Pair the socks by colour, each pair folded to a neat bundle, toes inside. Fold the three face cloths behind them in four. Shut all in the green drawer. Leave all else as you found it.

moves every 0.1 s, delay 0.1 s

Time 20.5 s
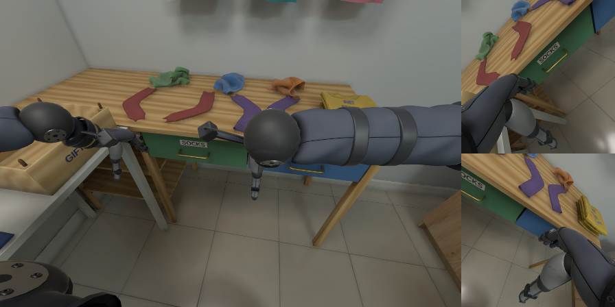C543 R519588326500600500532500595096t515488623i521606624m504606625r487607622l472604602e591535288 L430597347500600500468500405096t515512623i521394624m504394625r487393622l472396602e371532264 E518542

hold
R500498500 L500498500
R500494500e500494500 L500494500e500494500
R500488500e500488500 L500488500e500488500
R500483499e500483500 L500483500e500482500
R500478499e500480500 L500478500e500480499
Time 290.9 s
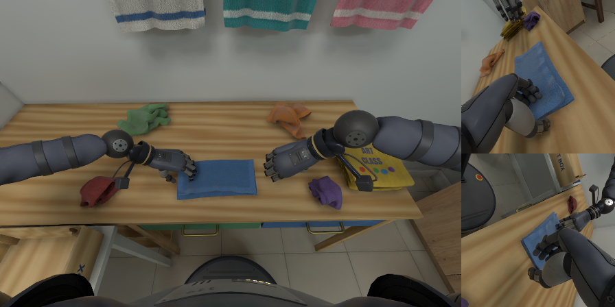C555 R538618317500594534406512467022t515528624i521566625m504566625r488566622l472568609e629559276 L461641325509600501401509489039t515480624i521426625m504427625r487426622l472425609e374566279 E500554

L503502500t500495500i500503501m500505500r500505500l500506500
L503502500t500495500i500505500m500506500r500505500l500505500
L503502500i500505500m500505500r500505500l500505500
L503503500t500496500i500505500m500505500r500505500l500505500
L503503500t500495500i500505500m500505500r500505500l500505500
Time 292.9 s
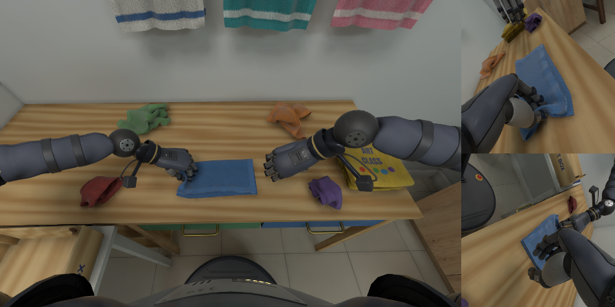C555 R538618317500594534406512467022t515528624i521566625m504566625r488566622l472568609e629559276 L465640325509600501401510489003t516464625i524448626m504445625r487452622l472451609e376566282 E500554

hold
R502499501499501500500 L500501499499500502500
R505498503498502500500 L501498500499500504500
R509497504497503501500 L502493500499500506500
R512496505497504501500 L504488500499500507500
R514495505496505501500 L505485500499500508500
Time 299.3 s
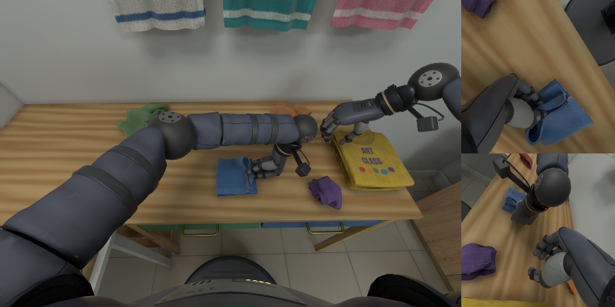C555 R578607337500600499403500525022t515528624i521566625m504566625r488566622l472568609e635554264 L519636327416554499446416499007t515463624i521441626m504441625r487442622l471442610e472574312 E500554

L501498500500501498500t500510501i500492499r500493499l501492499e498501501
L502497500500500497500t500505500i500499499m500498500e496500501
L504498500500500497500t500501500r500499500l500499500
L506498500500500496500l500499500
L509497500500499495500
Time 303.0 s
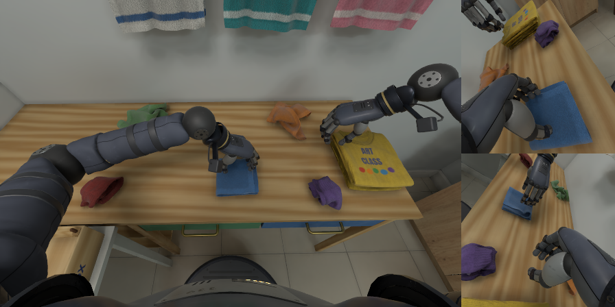C555 R578607337500600499403500525022t515528624i521566625m504566625r488566622l472568609e635554264 L507628326495600499402495479063t515492624i521415625m504415625r487415622l473412609e409588302 E500554

L498515500500500497500
L498515500501500498500
L498515499501500498500
L499513499
L499511499500500499500
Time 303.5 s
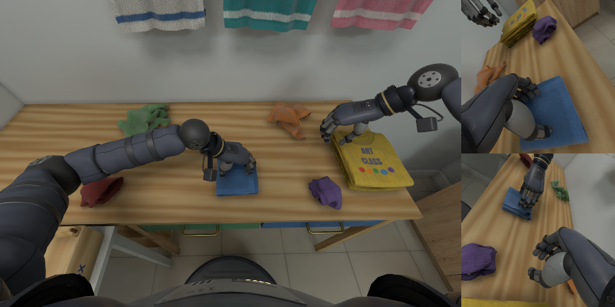C555 R578607337500600499403500525022t515528624i521566625m504566625r488566622l472568609e635554264 L506635326499600500402499479063t515492624i521415625m504415625r487415622l473412609e406592298 E500554

L500507500
hold
hold
L500501500
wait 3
Lt500499500
hold
hold
L500501500
hold
Lt501500500
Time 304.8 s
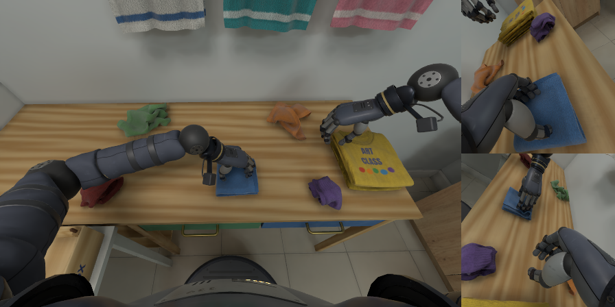C555 R578607337500600499403500525022t515528624i521566625m504566625r488566622l472568609e635554264 L506638326500600500402500479062t515492624i521415625m504415625r487415622l473412609e406593298 E500554

L500501500
Lm500500499
hold
L500501500i500500501
Lt500499500
hold
L499501500m500500501
hold
L500501500
Li500499499
hold
L498501500
L495501501
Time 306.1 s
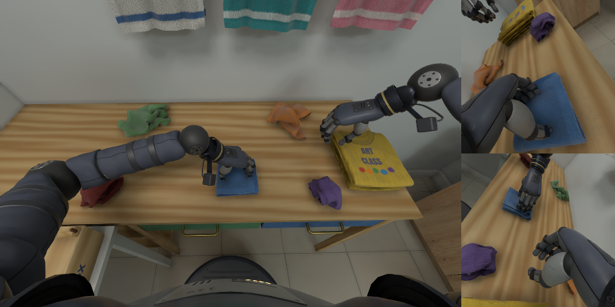C555 R578607337500600499403500525022t515528624i521566625m504566625r488566622l472568609e635554264 L505638326500600500402500479062t515491624i521414625m504414625r487414622l473412609e406593297 E500554

L490501503
L485501504t500501501i500501500m500501500
L483501504
L482501505
L484501504
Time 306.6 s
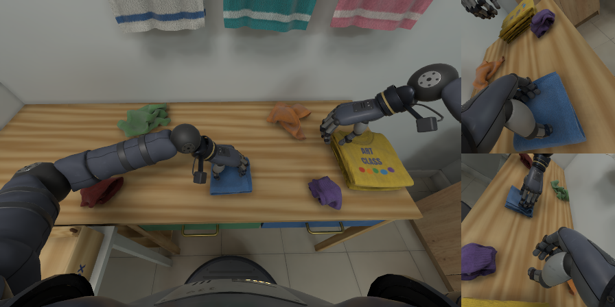C555 R578607337500600499403500525022t515528624i521566625m504566625r488566622l472568609e635554264 L499638327500600500402500479062t515491625i521414625m504414625r487414622l473412609e401592295 E500554

L487501503t500500499i500503500r500506500l500506500
L492501502t500495499i500505500m500502500
Lt500490499i500507500m500504500
Lt500493500i500506500m500504500r500504500l499503500
Li500505500m500504500r500505500l500504500
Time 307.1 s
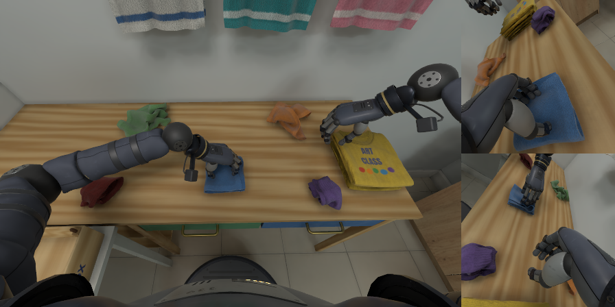C555 R578607337500600499403500525022t515528624i521566625m504566625r488566622l472568609e635554264 L495639328500600500402500479051t516484624i521419625m504418625r487421622l473419609e398591294 E500554

Li500504500m500504500r500506500l500506500
Lt500499500m500504500
Li500503500r500503500l500503500
Lt499500500r500503500l500502500
Lm500502500l500502500
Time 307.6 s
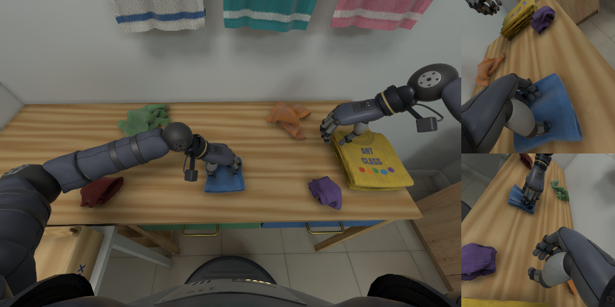C555 R578607337500600499403500525022t515528624i521566625m504566625r488566622l472568609e635554264 L495639328500600500402500479047t515484625i521423625m504422625r487427622l473425609e398591294 E500554

L498501500
L495501502t500502500i500498500m500498500r500496500l500496501
L491501504t500506500i500493500m500494500r500489500l500490501
L484500506t500508500i500491500m500492500r500488500l501489500
L477500509t500508500i500493500m500493500r500490500
L471501511500500500500t500506500i500496500l500495499
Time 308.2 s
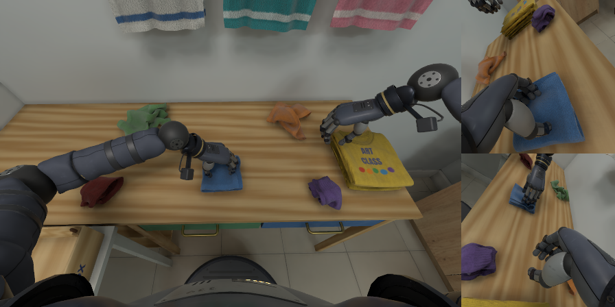C555 R578607337500600499403500525022t515528624i521566625m504566625r488566622l472568609e635554264 L490638330500600500402500479060t515489625i521415625m504415625r487417622l473415610e394589291 E500554

L467501512t499505500i500498500m500498500
L464501513500501500500t499504499
L462500514
L460500515500501500500t500499500i500501500r500504500l500504500
L459501514t500493500i500504500m500502500l500505500
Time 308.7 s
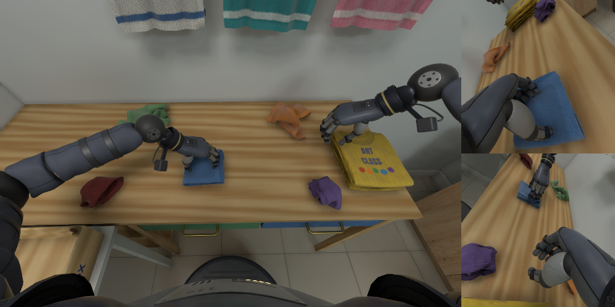C555 R578607337500600499403500525022t515528624i521566625m504566625r488566622l472568609e635554264 L473638337500600500402500480068t515494624i521412625m504411625r487414622l473411609e385585285 E500554

L461501513499501500500t500491500i500505500m500503500
L462500512499502500500t500494500r500503500l500502500
L463500512500502501500i500504500m500503500r500504500l500503500
L463501511500502501500m500503500r500504500l500503500e491491493
L461501512500502500500i500503500r500503500l500503500
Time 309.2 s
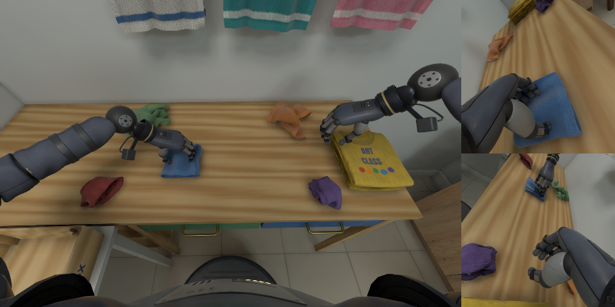C555 R578607337500600499403500525022t515528624i521566625m504566625r488566622l472568609e635554264 L452638343500600500401500483055t515486624i521417625m504415625r487420622l473418609e380581280 E500554

L459500512500502500500m500502500r500503500l500502500
L459501511500502500500l500502500
L461501510500503501500m500502500
L462501509
L464500508500502500500r500501500l500501500
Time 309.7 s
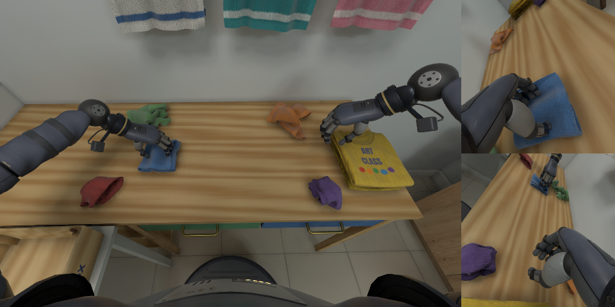C555 R578607337500600499403500525022t515528624i521566625m504566625r488566622l472568609e635554264 L432638349500600500401500488053t515486624i521418625m504417625r487423622l473421609e378579278 E500554

L464501505500502500500
L464501504i500502500
L463501502500501501500
L463500501r500501500e497494499
L464500501500501500500e498494500
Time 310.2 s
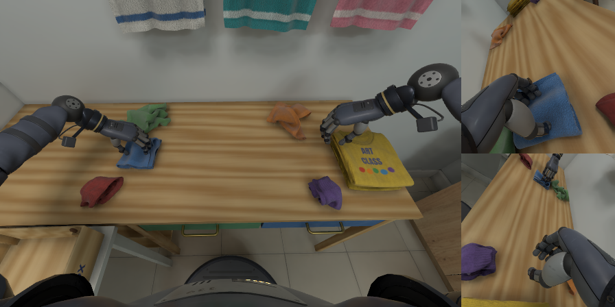C555 R578607337500600499403500525022t515528624i521566625m504566625r488566622l472568609e635554264 L412638351500600500400500490052t515486624i521419625m504418625r487424622l473422609e376577276 E500554

L467501500500501500500m500501500
L471501500l500501500
L476501500500501501500
L483500500
L490501499
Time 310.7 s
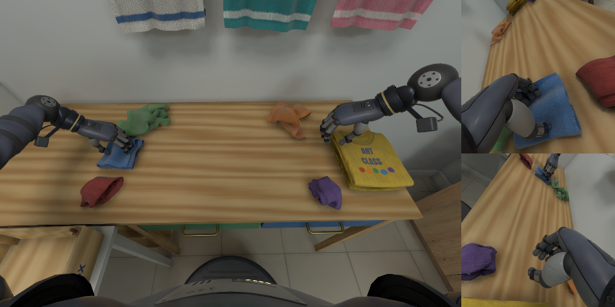C555 R578607337500600499403500525022t515528624i521566625m504566625r488566622l472568609e635554264 L397638352500600500400500492052t515486624i521419625m504418625r487424622l473423609e376576277 E500554

L495501500
hold
hold
hold
L500500500500501500500t500501500i500499500r500499500l500498500
Lt500505500i500496500m500497500r500493500l500494501
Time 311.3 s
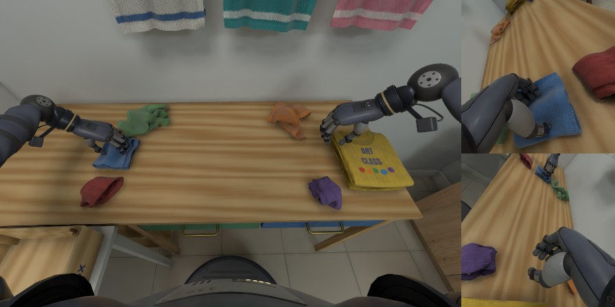C555 R578607337500600499403500525022t515528624i521566625m504566625r488566622l472568609e635554264 L395638351500600500400500493052t515486624i521419625m504418625r487424622l473423609e376576277 E500554

Lt500508500i500493500m500494500r500488500l500489500
Lt500508500i500493500m500494500r500489500l500489499
Lt500506500i500494500m500495500
L500497500t500505500
L500494500m499498500
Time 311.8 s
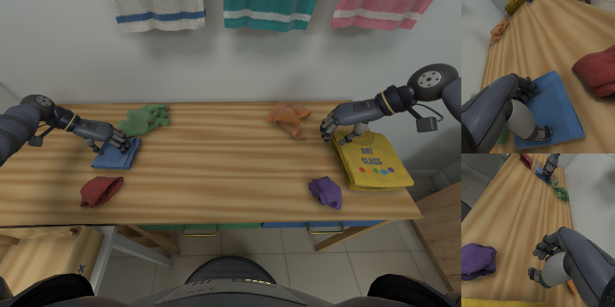C555 R578607337500600499403500525022t515528624i521566625m504566625r488566622l472568609e635554264 L395638351500600500400500493069t515495624i521411625m504411625r487412622l472409609e376576277 E500554

L500490500
L501487500t500499500i499500500m500501500
L500490500t500498500i500501500
hold
hold
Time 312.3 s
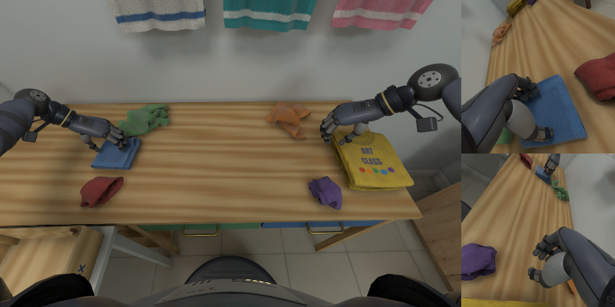C555 R578607337500600499403500525022t515528624i521566625m504566625r488566622l472568609e635554264 L395634351500600500400500493069t515495624i521411625m504412625r487412622l472409609e375574277 E500554

hold
R499501503500503500500t500491500i500509500m500509500r500509500l500509500 L502494500500499500500t500491500i500508500m500508500r500508500l500508501
R497501507500506500500t500490500i500510500m500510500r500510500l500511500 L504488500500498500500t500488500i500512500m500512500r500511500l500512501
R495501513500510501500r500508500 L506481501500496500500t500499500i500503500m500504500r500505499l500505500
R493502517501513501500 L508477502500495500500t500492500i500504500m500502500r500505499l500504499
R492502518501515500500 L510477503500494500500t500498500i500504500m500503500r500503500l500501499
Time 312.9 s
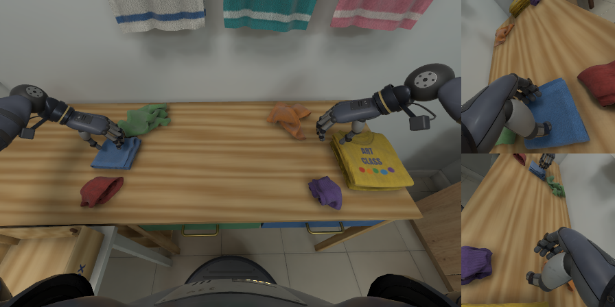C555 R576608341500600499407500536041t515519624i521575625m504575625r488575622l472578609e634555266 L397628352500600500401500489054t515488624i521419625m504420625r487420622l472419610e374572275 E500554

R492502518501515500500 L511481503500493500500t500496500m500505500l500503500
R493502518500515500500 L512486503500493500500t500496500m500502500
R493503517500515500500 L515491503500493500500t501485498i500507499m500503499e497495497
R492503517501516500500 L518494504500492500500t500497500i500502500m500501500e497494497
R492503518501517500500 L521494504500490500500t499503500i500499500
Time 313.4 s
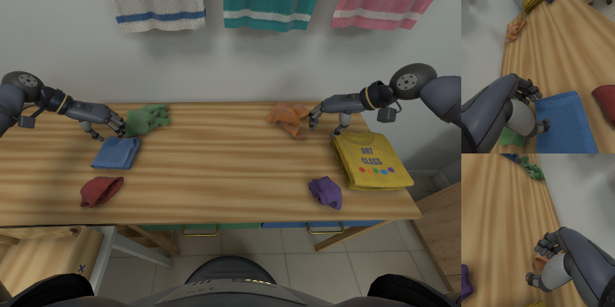C555 R572609351500600500420500560042t515518624i521576625m504576625r488576622l472578609e632555271 L404620353499600500403499476035t516476624i521427625m504425625r487423622l472422609e372569273 E500554

R491503518500518500500 L524494504500489500500t499507501
R491504519500519500500 L526495505500489500500i500498500
R491504519500520500500 L527496505500489499500
R491504519500520500500e491496516 L528495505501488499500
R491503518501519500500 L528496505501488500500
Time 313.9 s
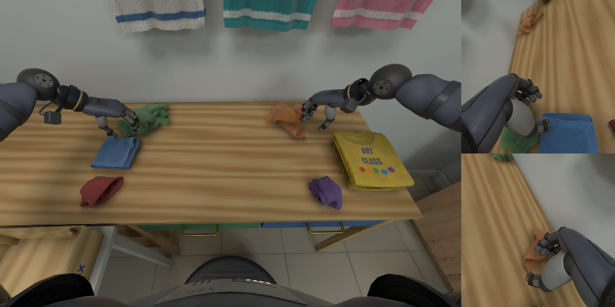C555 R568611361499600500445500584042t515518624i521576625m504576625r488576622l472578609e628554278 L417617356500600500410500457042t515482625i521424625m504425625r487423622l472422609e372569273 E500554

R492502516501518500500 L527496505500489500500
R493504515500516500500 L525497504500490500500
R494504514500515499500 L523497504500490500500
R494503512500513499500 L520498503500492500500
R495502509500511500500 L516499502500494500500
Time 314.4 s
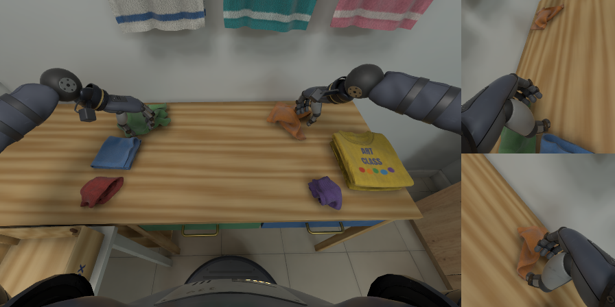C555 R564613369500600500473500596042t515518624i521576625m504576625r488576622l472578609e623555286 L430615358500600500420500440042t515482625i521424625m504425625r487423622l472422609e374569276 E500554

R496501506500507500500 L511499502500495500500
R498500504501504500500 L508499501500497500500
R499500502500502500500
R500500500500501500500
R500500500
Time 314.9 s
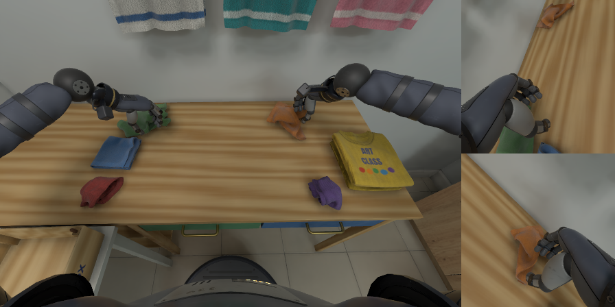C555 R562614372500600500482500598042t515518624i521576625m504576625r488576622l472578609e621556289 L435615359500600500424499436042t515482625i521424625m504425625r487423622l472422609e375570277 E500554

hold
hold
R501501500501497501500t500502500m500499500r500496500l501495500
R503502501502493502500t501509499i500497500m500498499
R505503502504489502500t500504500m500497500l500497500
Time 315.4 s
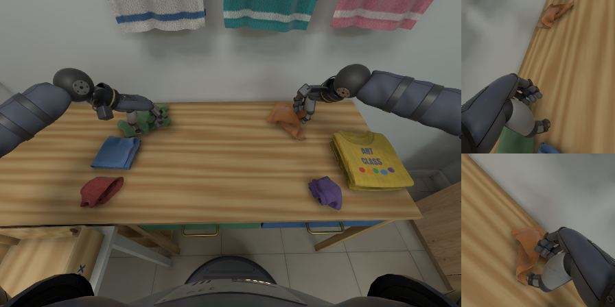C555 R563614372498600502478498598039t515521624i521575625m504575625r488573622l473575609e622556287 L435615359500600500423500436042t515482625i521424625m504425625r487423622l472422609e375570277 E500554

R505504502505487503500t500505499m500498500l500499500
R506505502505486504500t501513497i500493499m500495499
R506505503505486504500t500501500i501500500m500499500
R506505503506486504500t500505500i500497500m500498500
R505505502506486504500t499491502i500502501m500501501
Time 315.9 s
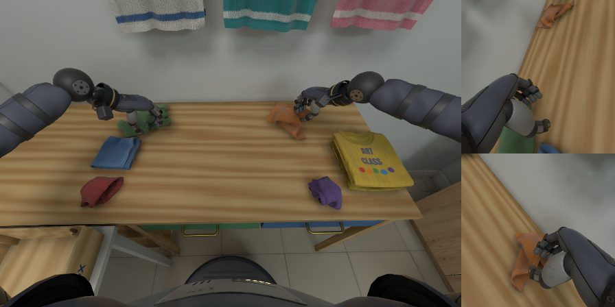C555 R565617374491599510455487588027t516529623i521571625m504571625r488572622l473574609e625559283 L435615359500600500423500436042t515482625i521424625m504425625r487423622l472422609e375570277 E500554

R506504503505486504500
R507505503505486504500
R506505503505486504500
R506505503505486504500
R505505503506486504500
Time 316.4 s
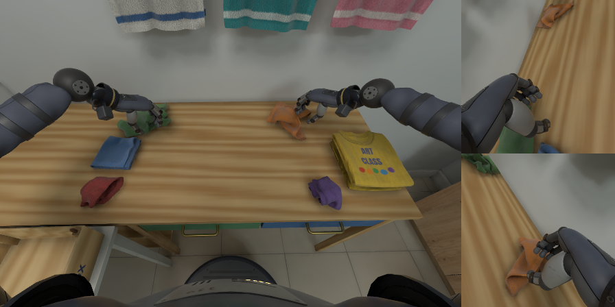C555 R568619376480597515435476572034t515522624i521571625m504571625r488572622l473574609e625565281 L435615359500600500423500436042t515482625i521424625m504425625r487423622l472422609e375570277 E500554

R506505503506486503500e496514502
R506505503506485503500e494513505
R505505504505485504500
R505507503505486505500
R504509503505486505500
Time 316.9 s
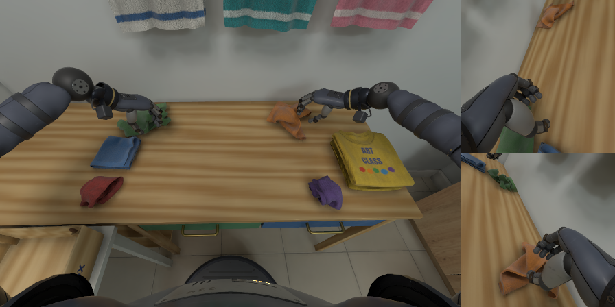C555 R571621378469593518421464550034t515522624i521571625m504571625r488572622l473574609e622573283 L435615359500600500423500436042t515482625i521424625m504425625r487423622l472422609e375570277 E500554

R503514502504486506500
R501519502504487507500
R500520502503488507500
R498518502503490506500
R492512503502494504500 L500500500
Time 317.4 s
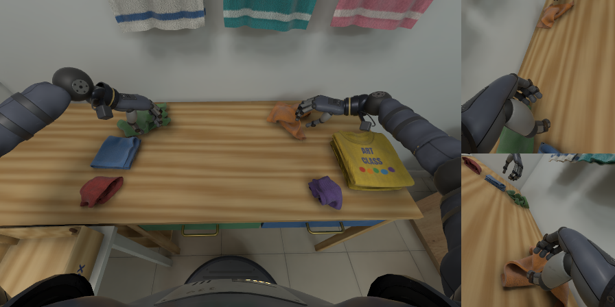C555 R570630379454587516418451529034t515522624i521571625m504571625r488572622l473574609e610582292 L435615359499600500423499436042t515482625i521424625m504425625r487423622l472422609e374570277 E500554

R488508503501497501500
R491503502500499500500
hold
hold
R501502500
R501504500
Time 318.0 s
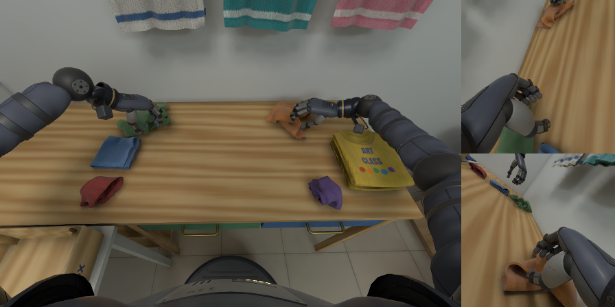C555 R567632380452587515418450526034t515522624i521571625m504571625r488572622l473574609e607583294 L435615359500600500423499436042t515482625i521424625m504425625r487423622l472422609e375570277 E500554

R500506500
R500507500
R500506500
R501504500
R501502500
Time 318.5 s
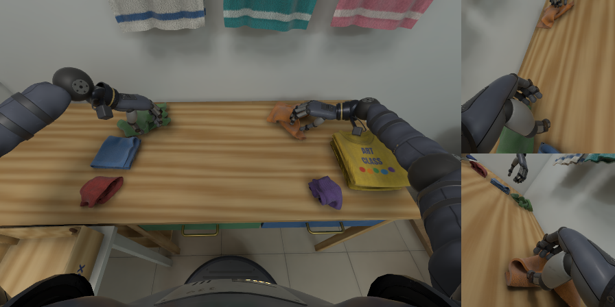C555 R567635380452587515418450526034t515522624i521571625m504571625r488572622l473574609e605585295 L435615359500600500423499436042t515482625i521424625m504425625r487423622l472422609e375570277 E500554

R500501500
hold
hold
R499500500t500505500i500495500m500495500r500496500l500496500
R497500501r500495500l500495500
R496500501t500505500i500494500m500494500r500495500l500495500
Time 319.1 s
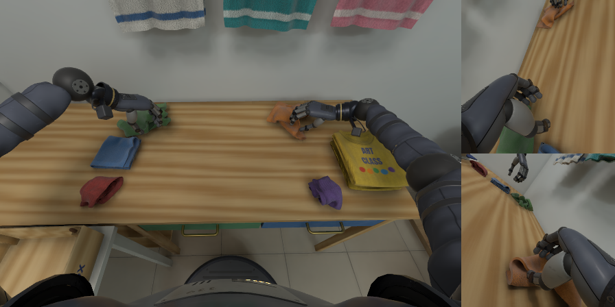C555 R567636380452587515418450526029t515525624i521569626m504569626r488570622l473572609e605585295 L435615359500600500423499436042t515482625i521424625m504425625r487423622l472422609e375570277 E500554

R496500501t500504500i500494500m500494500r500495500l500495500
R497500501t500504500i500494500m500495500r500495500l500495500
R498501501t500504500i500494500m500494500r500495500l500495500
R498501501t500504500i500494500m500494500r500495500l500495500
R498501500t500504500i500494500m500494500r500495500l500495500
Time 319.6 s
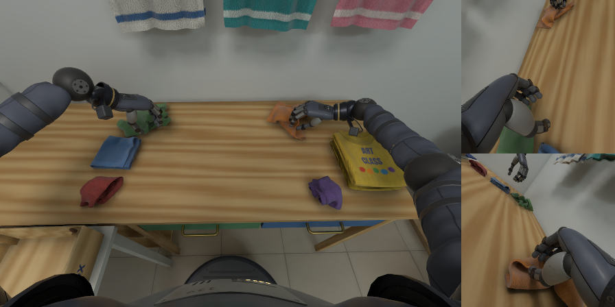C555 R566636380452587515418450526013t515531624i521559626m504560626r488562622l472564609e604585296 L435615359500600500423499436042t515482625i521424625m504425625r487423622l472422609e375570277 E500554

R498501500t500504500i500494500m500494500r500495500l500495500
Rt500505500i500494500m500494500r500495500l500494500
Rt500505500i500493499m500494499r500494500l500494500
R500500500t500505500i500493498m500494499r500494500l500494500
Rt500505500m500495500r500494500l500494500
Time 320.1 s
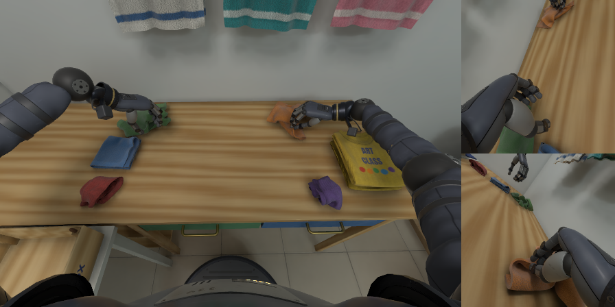C555 R565637381452587515418450526000t515538625i521550626m504550625r488553622l472555609e604585296 L435615359500600500423499436042t515482625i521424625m504425625r487423622l472422609e375570277 E500554

Rt500506500r500495500l501495500
Rt500507499
Rt500508499
Rt501508497m500498499
Rt502519492i499490496m500495497
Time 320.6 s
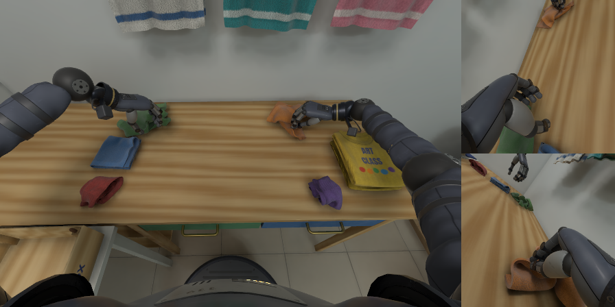C555 R565637381452587515418450526000t515541626i521550626m504547626r488547622l473549610e603585296 L435615359500600500423499436042t515482625i521424625m504425625r487423622l472422609e375570277 E500554

Rt503529486i498484493m501492495
Rt504530485i497482492m501492495
hold
hold
hold
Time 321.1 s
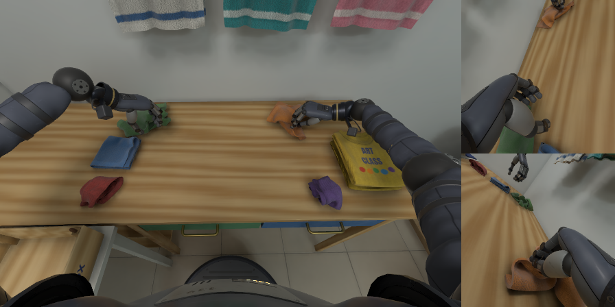C555 R565637381452587515418450526000t514547623i523550626m503545624r488547622l473549609e603585296 L435615359500600500423499436042t515482625i521424625m504425625r487423622l472422609e375570277 E500554

R500497499
R499493498
R499488497
R498485497
R498483497
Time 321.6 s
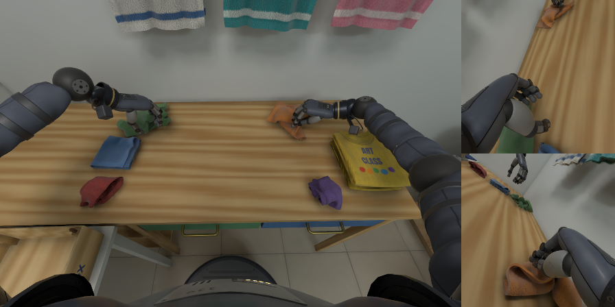C555 R564632380452587515418450527000t514548623i523550626m503545624r488547622l473549609e607584294 L435615359500600500423499436042t515482625i521424625m504425625r487423622l472422609e375570277 E500554

R498483496i496483492
R499486497t501496502i498500500m501505501r500504500l500503500
R499490498l500504500
hold
Rt500499500
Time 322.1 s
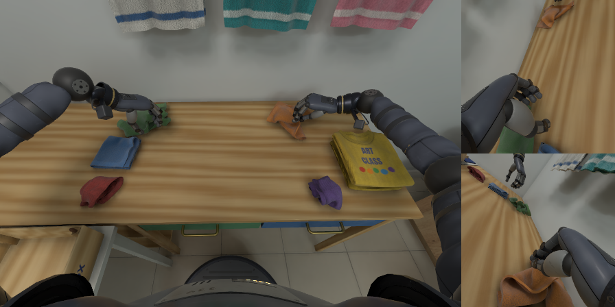C555 R564626378453587515417450526000t515545625i522553626m504548625r488551622l473552609e611582291 L435615359500600500423499436042t515482625i521424625m504425625r487423622l472422609e375570278 E500554

R500500500
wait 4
Rt500499499i500498499m500502500
hold
Rt500500499i500498499
Rt501503499m500499500
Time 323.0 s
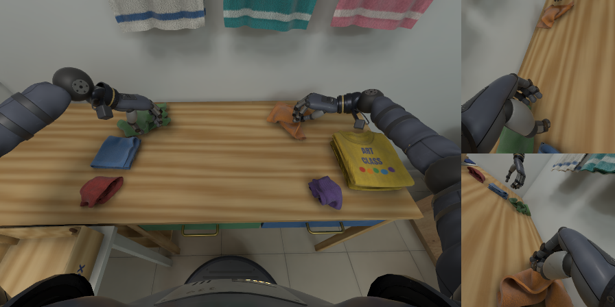C555 R564626378452587515418450526000t513542624i521549625m504550625r488551622l473553610e611582291 L435615359500600500423499436042t515482625i521424625m504425625r487423622l472422609e375570277 E500554

Rt501505499m500499500
Ri500501500
Rt501503499
Rt501502499i500502500
hold
Rt501503499
Rt501504499i501501500
hold
hold
Rt501503499i500502500
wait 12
Ri501502500
hold
hold
hold
hold
Ri500503500
hold
hold
hold
hold
hold
hold
hold
hold
hold
hold
Rt500502498
hold
Rt501503498m500499499
Rt501503499i501505501l500501500
R500500499500499498500t500492502i502513503m500508502r499510502l497510502
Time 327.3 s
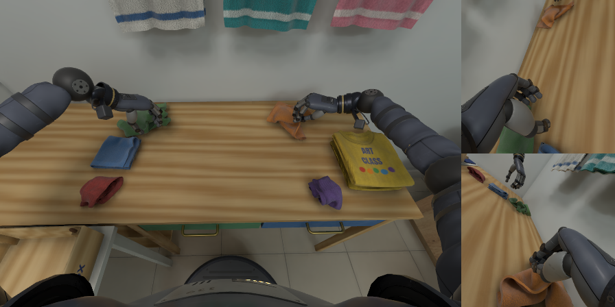C555 R564626378452587515418450526000t513541623i522549625m504550625r488551622l473553609e611582291 L435615359500600500423499436042t515482625i521424625m504425625r487423622l472422609e375570277 E500554

R501501499499498496500t500472503i504531504m499527504r499525502l498522503
R501502499499496493500t500459501i501541501m500536501r500535500l499535499
R500503499499495492500t501467499i500534498m501533498
R500502499499496491500i498520497m501519497
R501503498498496491500t501494499i498508497r500509498l502508497
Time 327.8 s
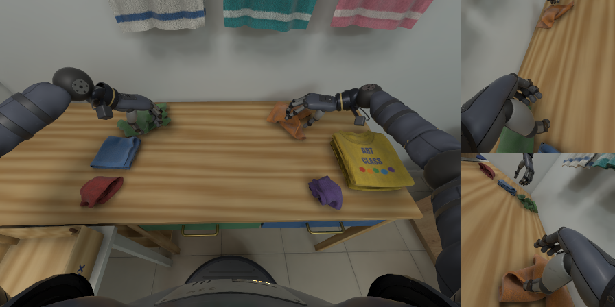C555 R564627378462592511411461522076t514500624i523591627m504591626r488588623l471589609e609579294 L435615359500600500423499436042t515482625i521424625m504425625r487423622l472422609e375570277 E500554

R502502498498495491500t501499500
R501503498498495492500
R500502499499495492500i499500499
R501503498499495491500
R501502498499495491500t500501500i499499499
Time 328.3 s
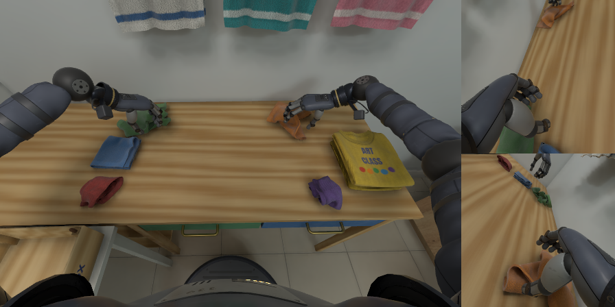C555 R565629377476597506404476514079t515499624i521594625m504593625r487594621l472594607e607576297 L435615359500600500423499436042t515482625i521424625m504425625r487423622l472422609e375570277 E500554

R501503498498496491500i500499500
R501503499498496492500
R501503498498495492500
R500502498499495492500
R500502499499496493500
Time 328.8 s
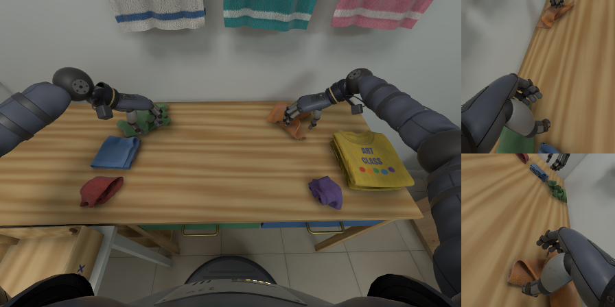C555 R567631375491600501401491506078t515500624i521593625m504593625r487594621l472594607e604573300 L435615359500600500423499436042t515482625i521424625m504425625r487423622l472422609e375570277 E500554

R500502499499497494500
R500501499500498496500
R500500499500499498500
hold
R501500500
